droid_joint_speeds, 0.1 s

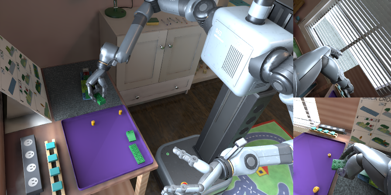R joints 46 76 -75 108 62 -23 65, 571 -217 84, -12 47 -87, 99 2 -13, 12, tips 15 27 123, 25 67 124, 6 45 64, -13 42 57. L joints -31 32 1 130 -25 -11 150, 498 320 296, 78 -62 3, -62 -78 8, 96, tips 17 13 122, 29 -106 123, 6 -107 125, -18 -107 121. Torso joints 647. Base. Camera 731 543 849, -34 -63 -70, -92 38 10

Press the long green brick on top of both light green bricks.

[-0.12, 0.25, 0.08, -0.14, 0.23, 0.08, 0.04, 1.00, 0.000, 0.000, 0.000, 0.000, 0.000, 0.000, 0.000, 0.000, 0.000, 0.000, 0.000, 0.000, 0.00, 0.00, 0.00, 0.00, 0.00, 0.00, 0.00, 0.00, 0.000, 0.000, 0.000, 0.000, 0.000, 0.000, 0.000, 0.000, 0.000, 0.000, 0.000, 0.000, 0.000, 0.000, 0.000, 0.00]
